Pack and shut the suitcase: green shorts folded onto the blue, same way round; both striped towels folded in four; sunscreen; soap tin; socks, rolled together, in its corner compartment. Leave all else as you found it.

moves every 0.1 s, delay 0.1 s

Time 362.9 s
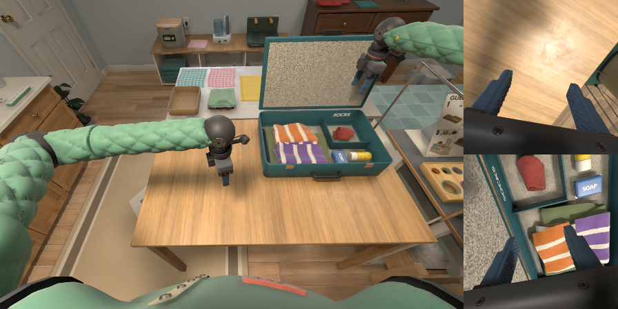C552 R628628433496600497501497400058e658549315 L487653340500600500527500404071e358608329 E500552

R483462505499500501496
R483461505499500502500
R482460506
R482459508e492486508
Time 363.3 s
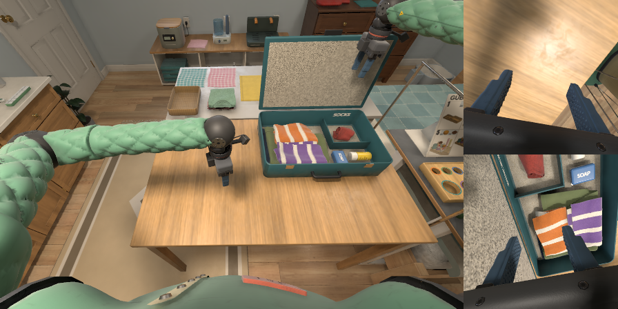C552 R621611435494600495501495400054e655544317 L487653339500600500527500404071e358608328 E500552

R482455510e490484510
R482455512
R483461513499500500496
R483466515
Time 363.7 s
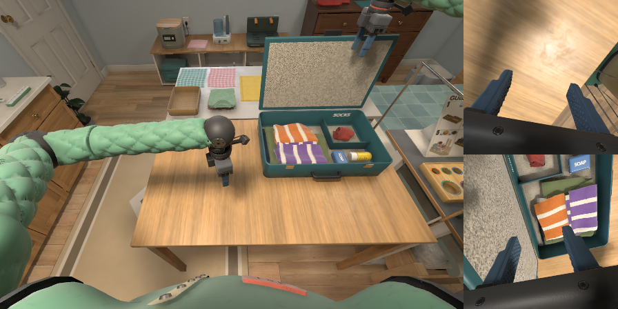C552 R614593440493600495501495400054e650536322 L487653339500600500527500404071e358608329 E500552

R484474516
R485484517
R486492519
R486496523
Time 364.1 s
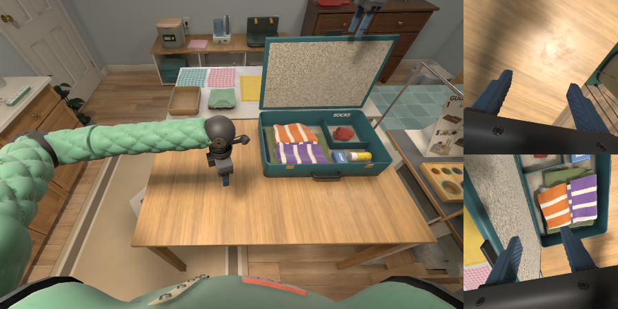C552 R608581447493600494501494400050e642532330 L488653340500600500527500404071e359608329 E500552

R486497527501500499496
R487498529
R488499529
R488499528
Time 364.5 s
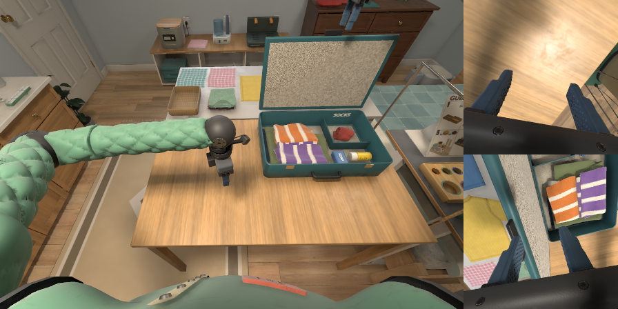C552 R603579459493600494501494400046e629532340 L488653339500600500527500404071e359608329 E500552

R489499524
R493499512
R498499502
hold
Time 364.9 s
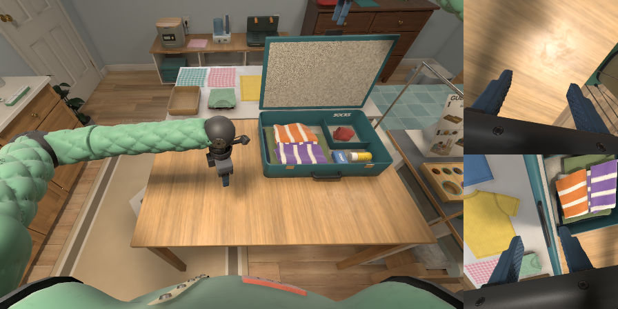C552 R599579469494600494501494400046e617532347 L488653339500600500527500404071e359608328 E500552

R499499498500500500500
hold
hold
hold
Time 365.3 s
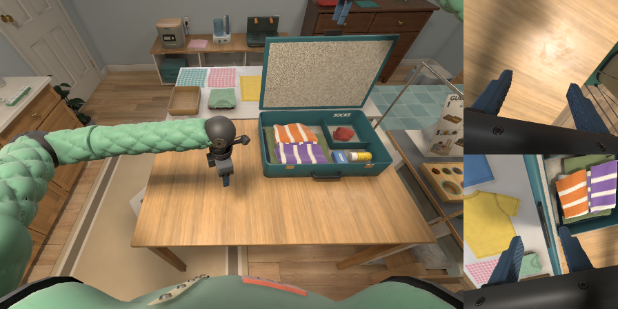C552 R600579469494600494501494400046e616532348 L488653339500600500527500404071e359608329 E500552

hold
R499500498
hold
R499500498
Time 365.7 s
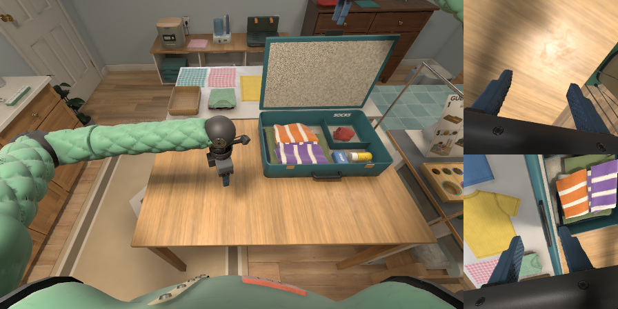C552 R600579469494600494501494400046e616532348 L488653339500600500527500404071e359608328 E500552

hold
hold
R497500498500500500497
R498504496
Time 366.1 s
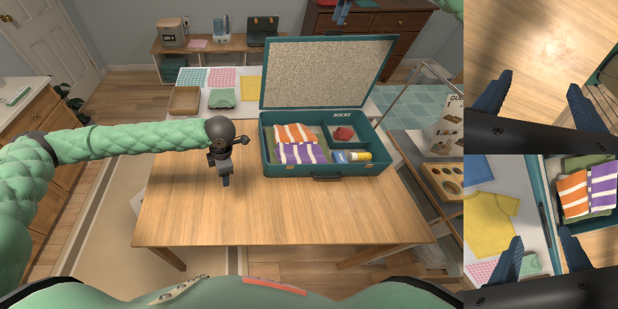C552 R600580469494600494501494400046e616532348 L488653339500600500527500404071e359608328 E500552

R498508494
R498512494500500500496
R499514495500500500495
R499516495
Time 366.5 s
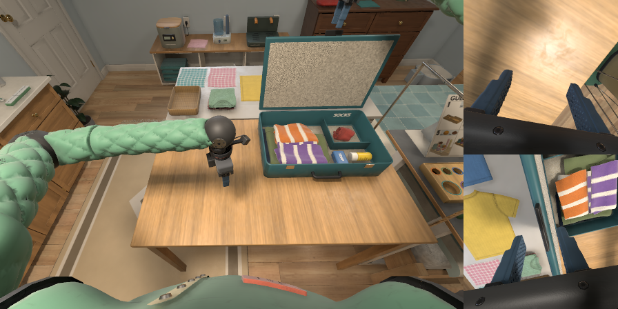C552 R599583468494600494501494400041e618534347 L488653339500600500527500404071e359608329 E500552

R499515496
R498515496
R497514497500500500496e504507498
R498513497e503507499
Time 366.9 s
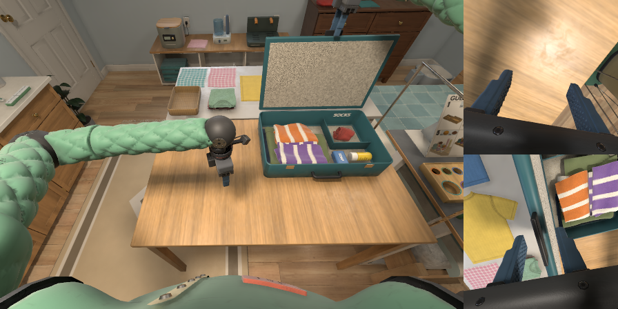C552 R599590467494600494501494400038e621537346 L488653339500600500527500404071e359608329 E500552

R499509497e504511498
R499506498e502510499
R498502498e501507499
hold
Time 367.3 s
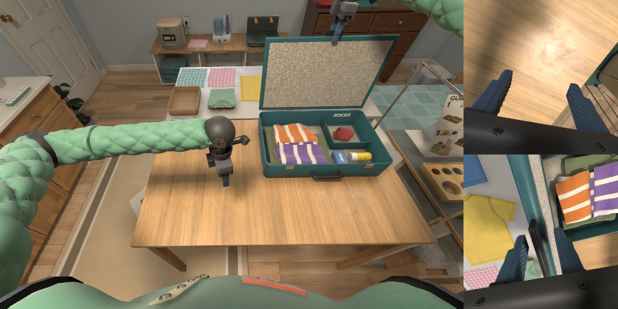C552 R599594466494600494501494400034e621538345 L487653339500600500527500404071e358608328 E500552

hold
hold
hold
R499499496501500500497
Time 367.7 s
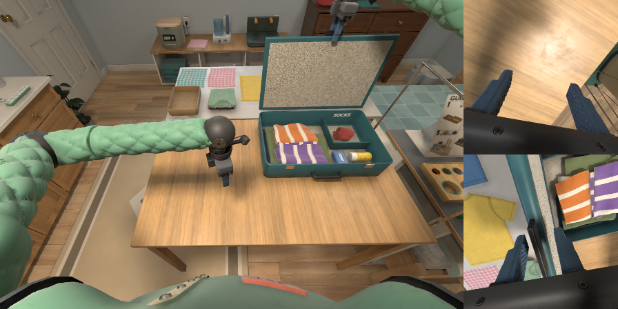C552 R599594466494600494501494400034e622538345 L488653339500600500527500404071e359608328 E500552

R499499492502500501500
R499499489502500501496
R499499489502500501495
R498499487502500501500
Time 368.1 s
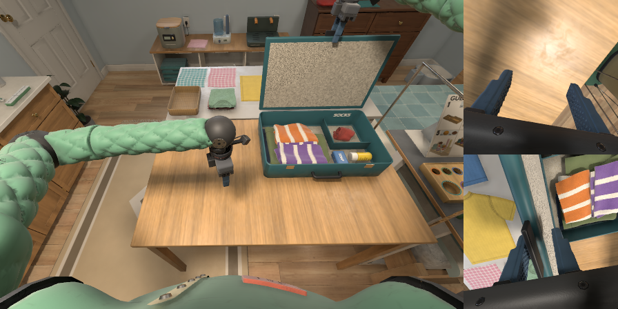C552 R600594464493600497501497400029e626538343 L488653339500600500527500404071e359608328 E500552

R498499485502500501500
R498499484502500502500
R498499483503500502500
R498499482503500501500
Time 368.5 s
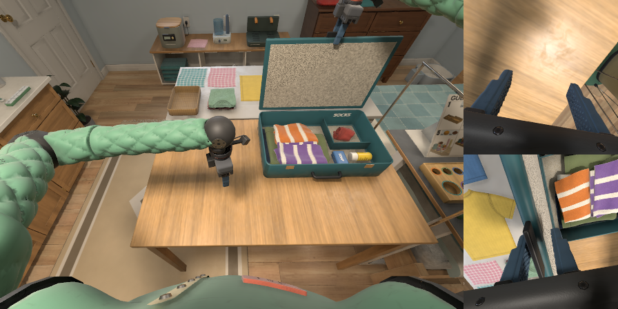C552 R599594459491600500501500400027e633538337 L487653339500600500527500404071e358608328 E500552

R498500482503500501500
R498500482503500502500
R499501481504500502500
R499501481504500502500
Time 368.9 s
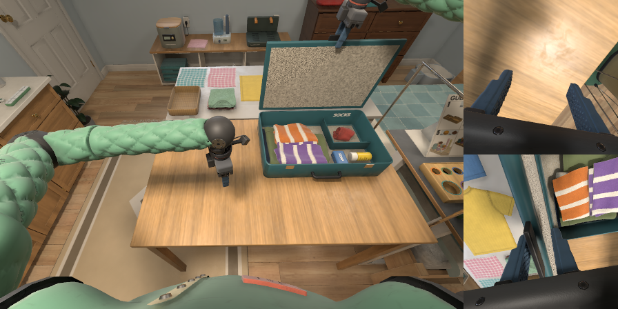C552 R599594452488599506501506400027e642538330 L487653339500600500527500404071e358608328 E500552

R499502480503500502500
R499502480503500502500
R499503479504500502500
R499504479504500502500
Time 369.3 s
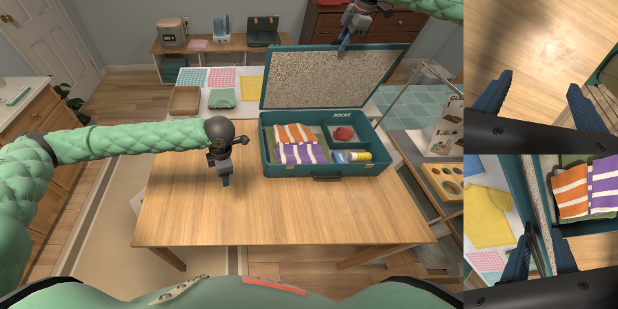C552 R599594444485598512501512401027e651540322 L487653339500600500527500404071e358608328 E500552

R499505478503500502500
R499506478503500502500e521506474
R499507478504500502500
R498507478504499502500
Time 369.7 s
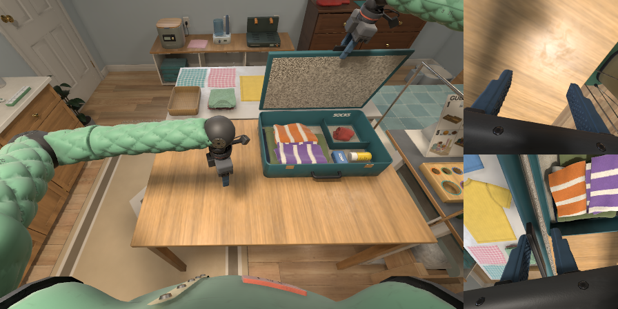C552 R599596436482597518501519402027e659542313 L487653339500600500527500404071e358608329 E500552

R499508478504499502500
R498509478504500502500
R498510477504500502503
R498510478504499502500
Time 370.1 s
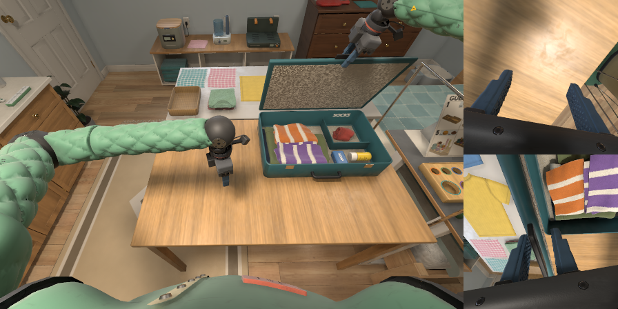C552 R600599427479594526501526404027e666544303 L487654340500600500527500404071e358608329 E500552

R499511478504499502500
R499511478504499502500
R499512479503499502500
R499508487
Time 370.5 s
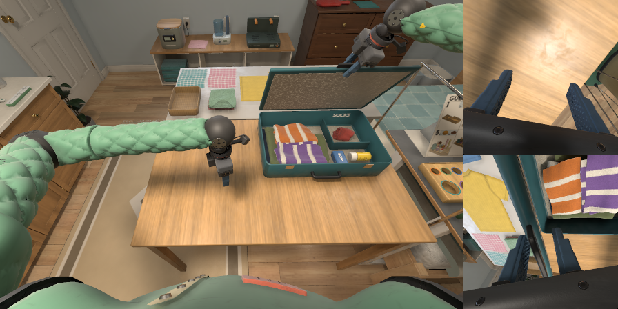C552 R600603419476592532501533406031e672547294 L487654340500600500527500404071e359608329 E500552

R498504496500500500500
R498502499
hold
R499502498
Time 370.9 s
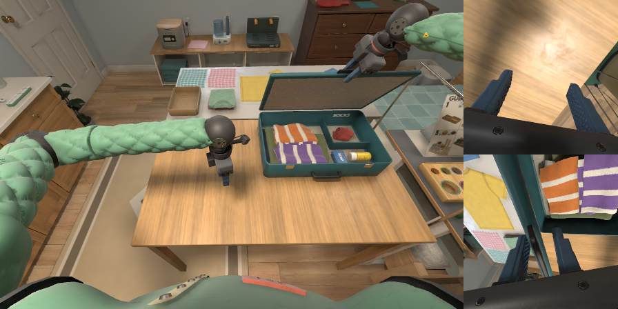C552 R600605416475591534501535406030e674549291 L488654340500600500527500404071e359608330 E500552

R499506491501500501500
R499511484503499502500
R499514480504499502500
R499514479504499502500
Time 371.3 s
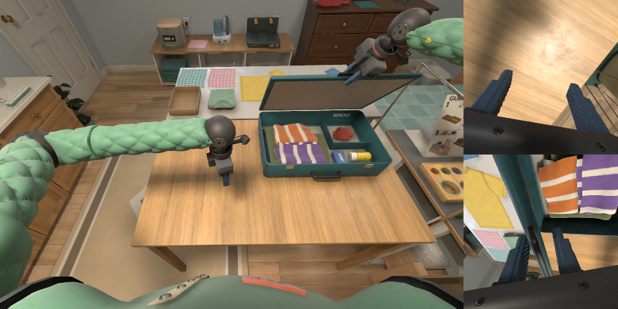C552 R600607412473590536501537407030e676550287 L488654340500600500527500404071e359608329 E500552

R498514480503499502500
R498515481503499502503
R498515482503499502500
R498515483502499502500
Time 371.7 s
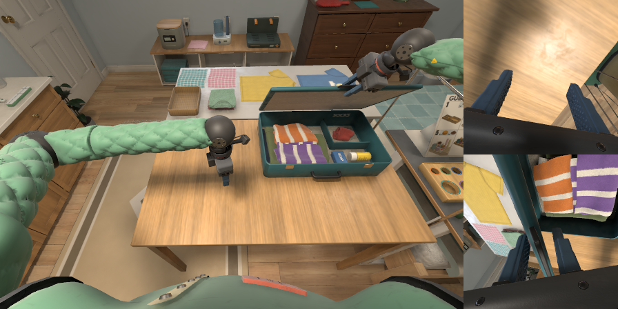C552 R600613404470586541501543410030e680553278 L487653340500600500527500404071e359608330 E500552

R499516484502499502500e509501474
R499516485503499501500
R499516486502500501500
R499517486502500501500
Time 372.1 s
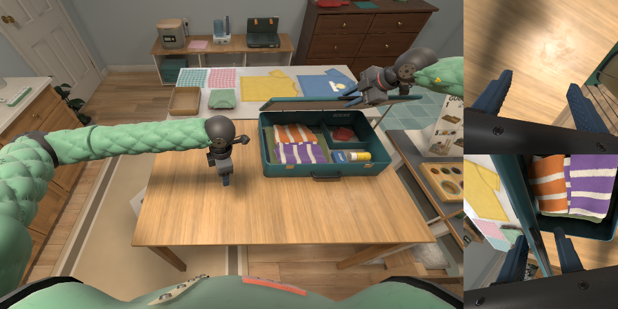C552 R600619398467583544501547412034e682553271 L488653340500600500527500404071e359608330 E500552

R499517488502499500503
R499517488502500500504
R498517489
R498517490501500500500
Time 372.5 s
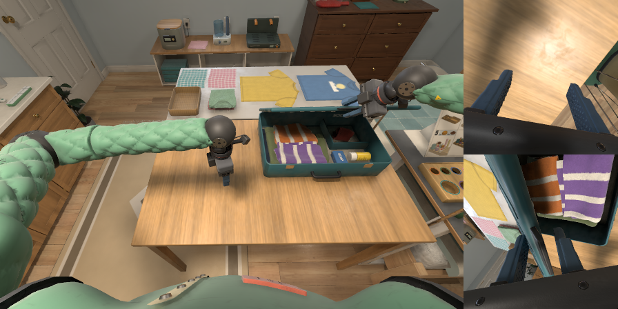C552 R600625392466581548501551414037e684555265 L488653340500600500527500404071e359609331 E500552

R499517491501500500500
R499516492501500500500
R498516493502500500500
R498516493502500500503
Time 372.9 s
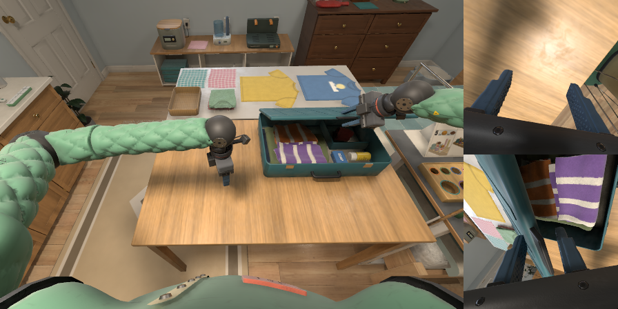C552 R601631388466580550501553415038e685556262 L488653341500600500527500404071e360609331 E500552

R499515494
R499514494500500500504
R498514494501499500500
R498513495
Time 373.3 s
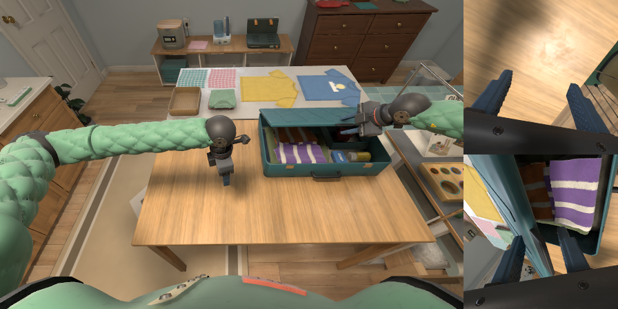C552 R601637384466579552501555416043e686557260 L488653341500600500527500404071e360609331 E500552

R498512496501500500500
R498511497
R498510497
R498509498500500500500
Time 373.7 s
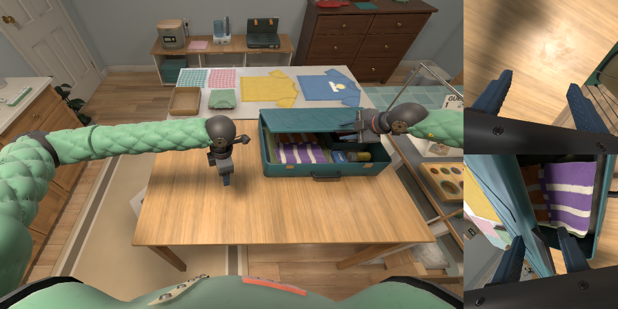C552 R601642382465577553501557418042e686558258 L488653341500600500527500404071e360609331 E500552

R498507499
hold
hold
hold
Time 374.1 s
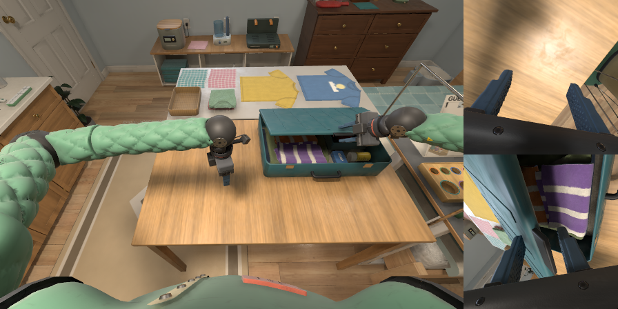C552 R601644381465577553501557418042e686558258 L488653341500600500527500404071e360609331 E500552

R498503500
R498505499500500500503
R498506499
R498507498501500499500
R498508497
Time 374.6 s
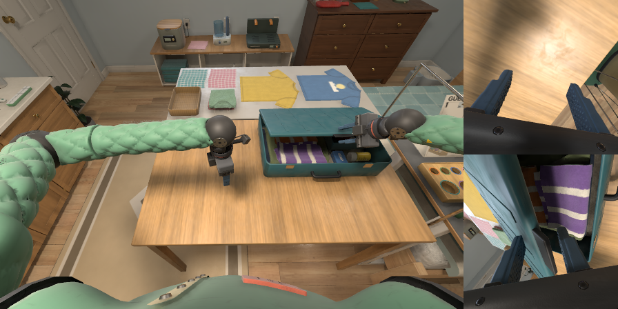C552 R601645381465577554501558418042e686559257 L488653341500600500527500404071e360609331 E500552

R498509496500500500504
R498510496500500500500
R498511496501500500500
R498512495
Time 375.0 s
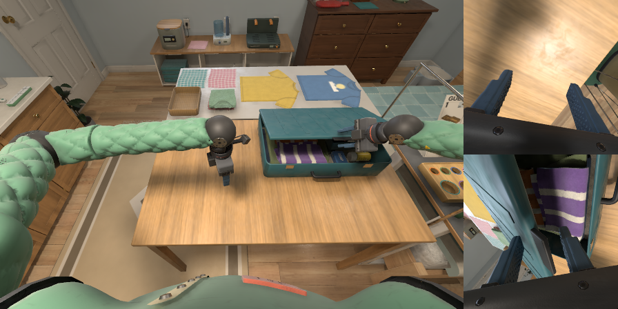C552 R601648379466576555501559419047e686559256 L488653341500600500527500404071e359609331 E500552

R498513495
R498513496501500500500
R498514496501500500503
R498515495501500500500
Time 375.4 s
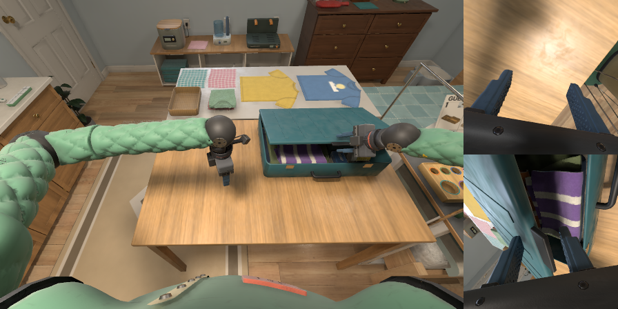C552 R601653377465575557501561420047e686560256 L488653341500600500527500404071e359609331 E500552

R498515496
R498516496501500500500
R498516497501500500503
R498516497501500500500
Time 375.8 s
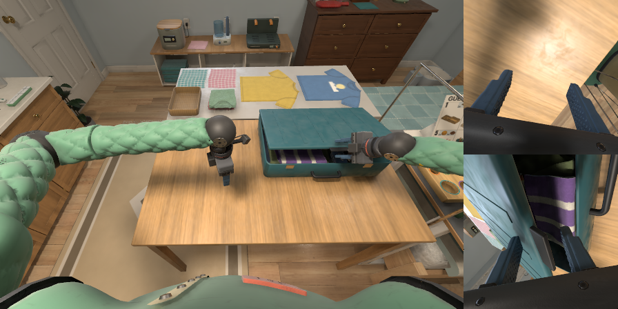C552 R601659375465574558501562422053e686561256 L488653341500600500527500404071e360609331 E500552

R498516497
R498515497501500499500
R498515498
R498515498501500500500
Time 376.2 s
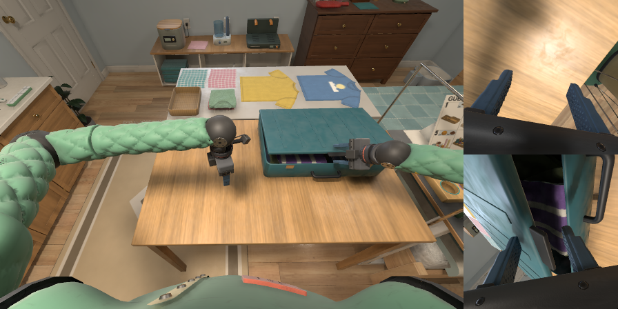C552 R601665373466573560501564423053e686563256 L488654341500600500527500404071e360609331 E500552

R498515498501500500503
R498515498501500500500e500501499
R498514498501500500500e500499500
R498513499501500500500e500502498
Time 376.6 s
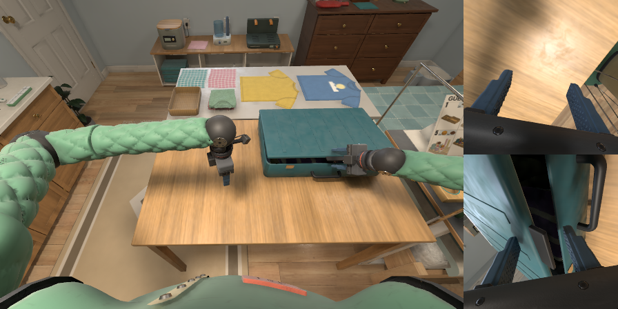C552 R601671372466571561501565424057e685565258 L488653341500600500527500404071e360608331 E500552

R498512500
R499512500
R499510500500500500500
R498509500
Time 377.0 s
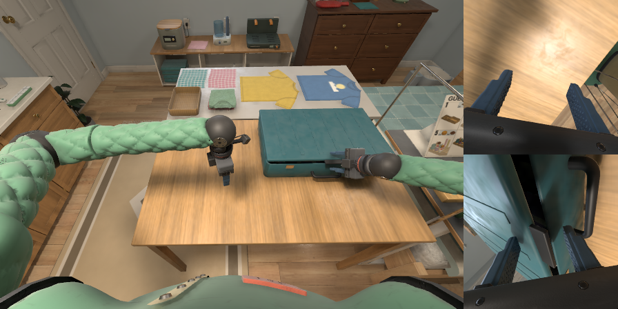C552 R601675372465571562501566425057e685567259 L488653341500600500527500404071e360609331 E500552

R498508501501500500500
R499507501
R499506501
hold
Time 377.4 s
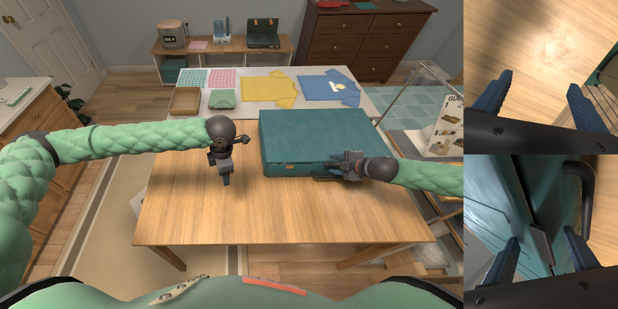C552 R601678371465570563501567426057e685568259 L488653341500600500527500404071e360609331 E500552

hold
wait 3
R499503502
hold
hold
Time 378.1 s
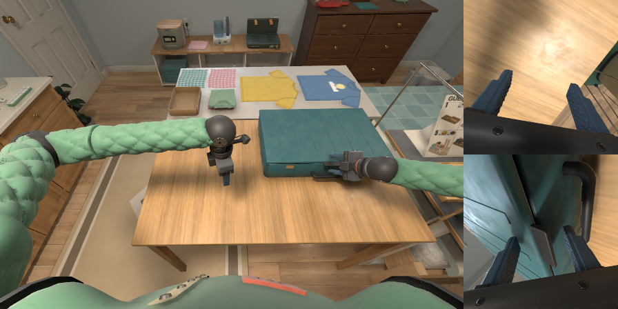C552 R601678372465570563501567426057e685569260 L488653341500600500527500404071e360609331 E500552

hold
R498503502
hold
R499504501
R499505500
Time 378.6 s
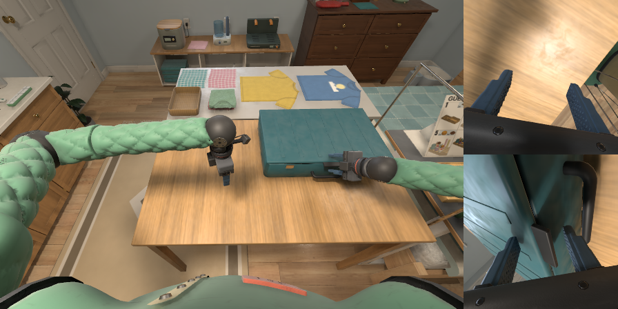C552 R601679372465570563501567426057e685569260 L488653341500600500527500404071e360609331 E500552

hold
hold
R501499497
R504492493499500500505
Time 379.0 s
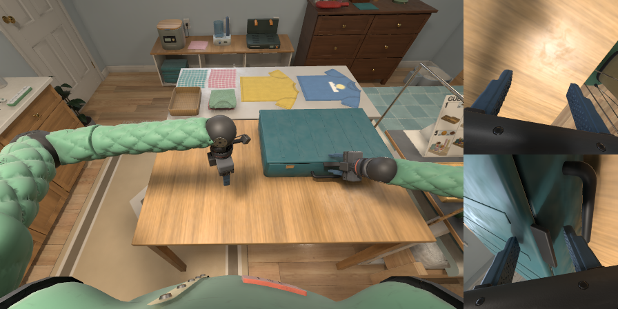C552 R601679372465569563501568426057e685569260 L488653341500600500527500404071e360609332 E500552

R505487490
R505486487499500499512
R505485484
R505485483500500500518
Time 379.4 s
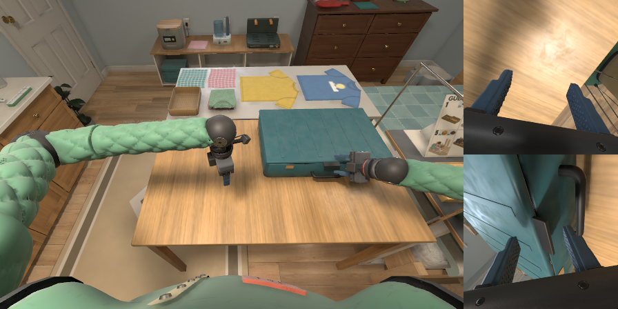C552 R604673366466570563501567426056e686565253 L488653341499600500527500404071e359609331 E500552

R505485482498500500500
R506484483496500500513
R507483484495500499500
R507484485494500499507
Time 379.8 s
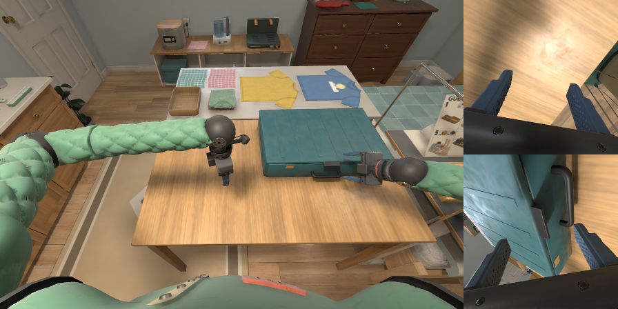C552 R608665359466572560501564423082e688559244 L488653341500600500527500404071e359608331 E500552

R506485485493500500500
R507484486493501500506
R506484487494501499500
R505483487494500499506
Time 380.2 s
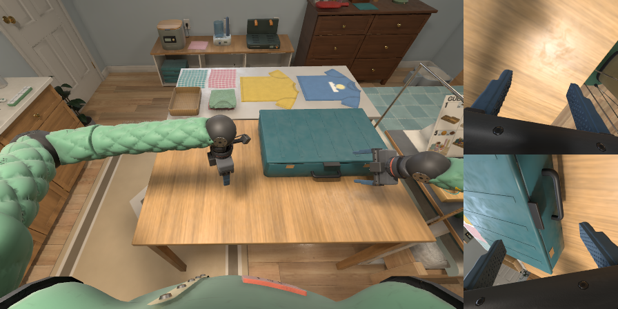C552 R612657352468578554500557418095e689554235 L488653342500600500527500404071e360609332 E500552

R504484487494500499500
R504484488494500499504
R503486489495500500500
R502488491495500500500
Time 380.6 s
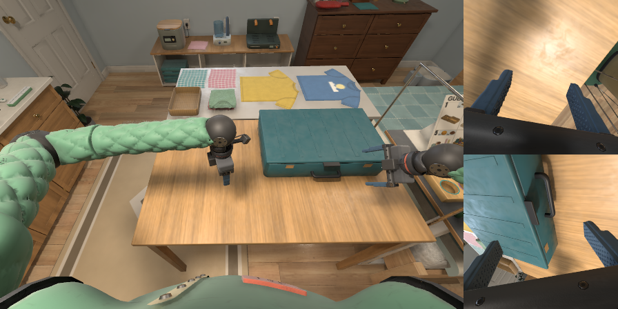C552 R615649346469582547501550413105e688550226 L488653342500600500527500404071e360609332 E500552

R501493496
hold
hold
hold
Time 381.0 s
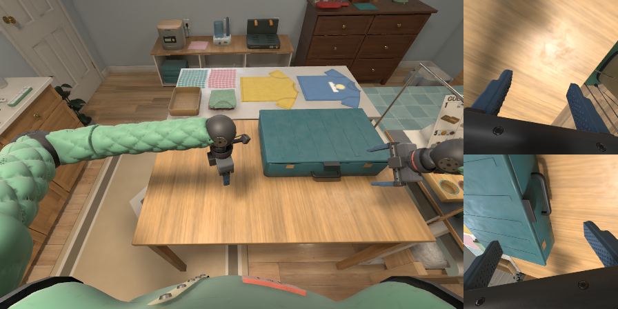C552 R616646345469584544501547412105e689548224 L488653342500600500527500404071e360609332 E500552

R498502501
hold
hold
hold
hold
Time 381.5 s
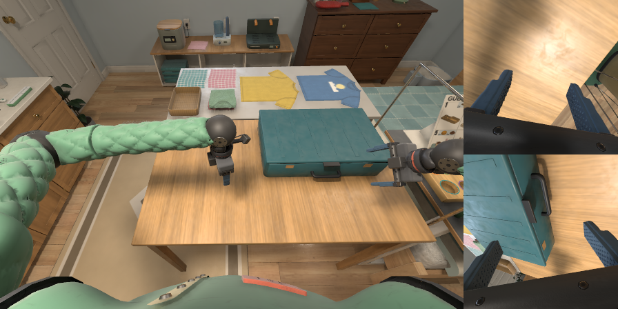C552 R616646344469584544501547412105e688548223 L488653342500600500527500404071e360609332 E500552

hold
hold
hold
hold
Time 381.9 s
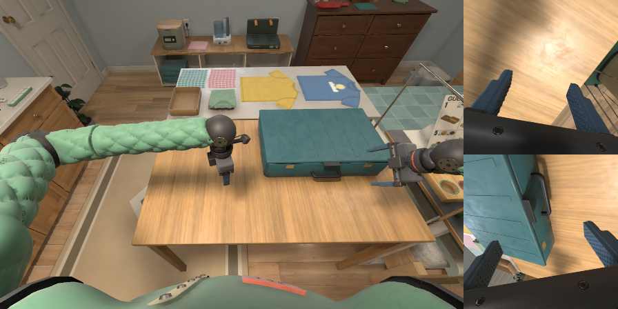C552 R616646344469584544501547412105e688548223 L488653342500600500527500404071e360609332 E500552

hold
hold
hold
